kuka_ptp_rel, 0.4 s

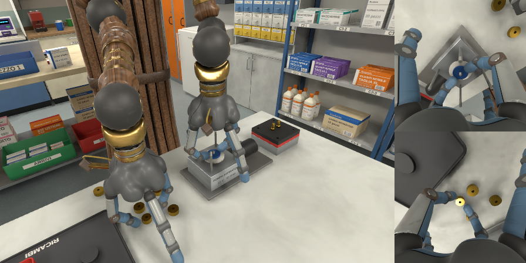R joints -64 38 74 65 -37 -79 -112, 644 34 19, 0 0 -100, -40 92 0, 31, tips 0 -26 179, 146 0 157, 0 25 179, -146 0 157. L joints -97 -14 83 103 14 -101 130, 535 230 78, 0 0 -100, 40 -92 0, 31, tips 0 25 163, 116 0 177, 0 -25 163, -115 0 177. Torso joints 600. Camera 1040 97 472, -84 15 -52, 21 98 -5

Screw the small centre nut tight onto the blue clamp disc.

R: PTP_REL {A1 0.40, A2 0.06, A3 -0.18, A4 -0.71, A5 -0.08, A6 0.42, A7 0.17}
R: GRIP(31.7)
L: PTP_REL {A1 0.08, A2 0.04, A3 -0.05, A4 -0.37, A5 -0.04, A6 0.34, A7 -0.12}
L: GRIP(16.6)
